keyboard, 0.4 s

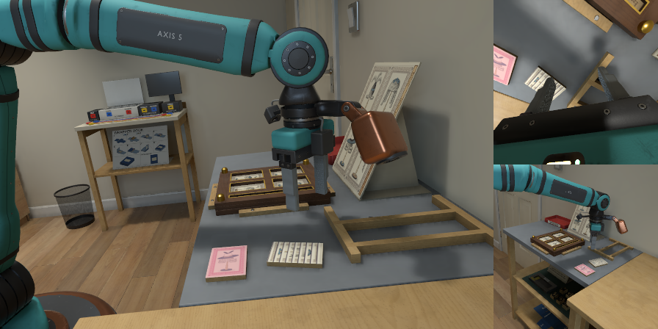R 80 226 544, 0 100 0, 71 0 70, 72. Camera 293, -3 28 96, 99 11 0

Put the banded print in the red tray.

> a25 f14 s59 q23
